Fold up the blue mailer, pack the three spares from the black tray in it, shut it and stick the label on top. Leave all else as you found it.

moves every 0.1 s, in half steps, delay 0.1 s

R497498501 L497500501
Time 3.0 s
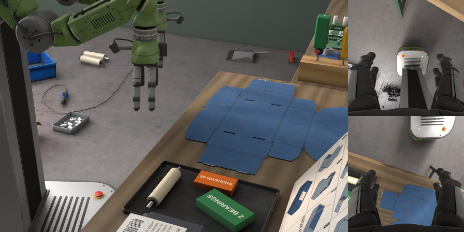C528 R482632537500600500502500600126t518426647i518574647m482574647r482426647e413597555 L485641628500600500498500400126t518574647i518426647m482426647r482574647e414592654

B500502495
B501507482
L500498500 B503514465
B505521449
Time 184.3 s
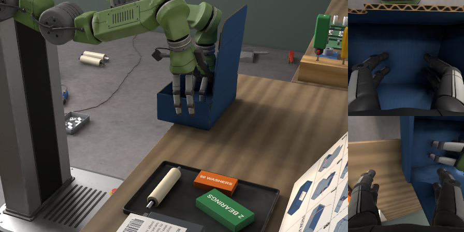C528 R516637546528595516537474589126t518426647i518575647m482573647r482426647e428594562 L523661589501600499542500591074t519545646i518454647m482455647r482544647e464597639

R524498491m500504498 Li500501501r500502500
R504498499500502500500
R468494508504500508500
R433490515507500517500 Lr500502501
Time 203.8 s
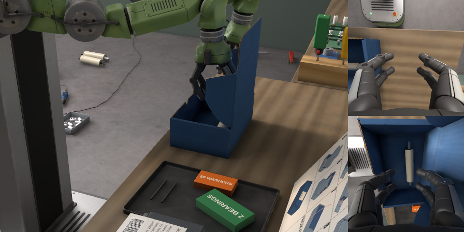C528 R527635546509599496592490462046t518470647i518531647m482531647r482469647e445582536 L542638597484599506538500593053t519535647i518466647m482466647r482534647e477581613

hold
hold
hold
hold
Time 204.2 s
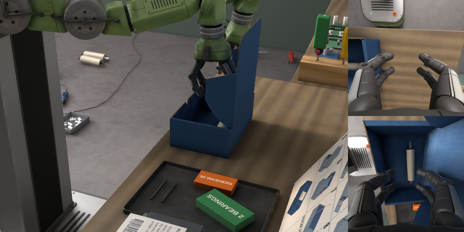C528 R527634546508600497592491462046t518470647i518531647m482531647r482469647e446581536 L542638597484599506538500593053t519535647i518466647m482466647r482534647e477581613

R496498499
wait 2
R496500499
hold
R490498499501500503500t500497500i500502500m500502500r500498500
R456498506505500510500t500492500i500508500m500508500r500492500
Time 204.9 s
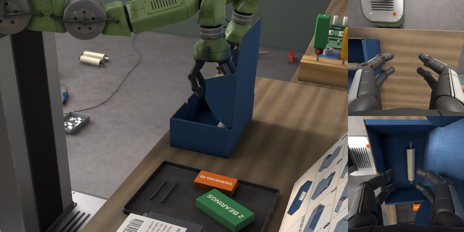C528 R526634545508600497592491462046t518470647i518531647m482531647r482469647e445581536 L542638597484599506538500593053t519535647i518466647m482466647r482534647e477581613

R417498508509500518500t500487500i500513500m500513500r500487500
R397500492508500520500t500483500i500517500m500517500r500483500e445500488
R399498468508500520500t500482500i500518500m500519500r500481500e443512481
R416500438506500515500e448518478
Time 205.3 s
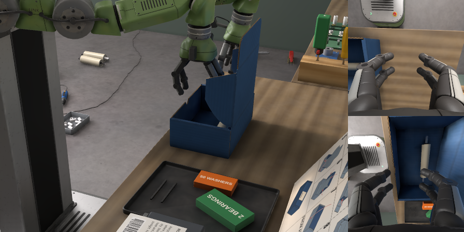C528 R513634546499600501592501462070t518457647i518542647m482542647r482458647e437581534 L542638597484599506538500593053t519535647i518466647m482466647r482534647e477581613

R435500412 L494498494
R449500400 L473492468
R458500395 L448484440500502500500
R467500392i500501500 L437482424
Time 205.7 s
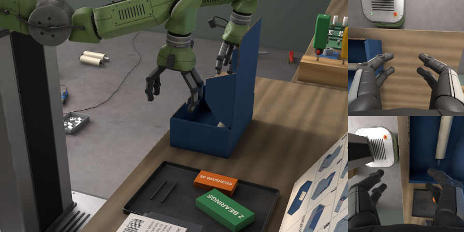C528 R499634530493600504592508462094t518445647i518555647m482555647r482445647e427583530 L540638595484599506537500593053t519535647i518466647m482466647r482534647e476581612

R479498389 L440486416499502497500
R496498389 L447490412499500497500
R508500391497498501500 L455494409498500495500
R524502392498488499500 L460496406496500494500
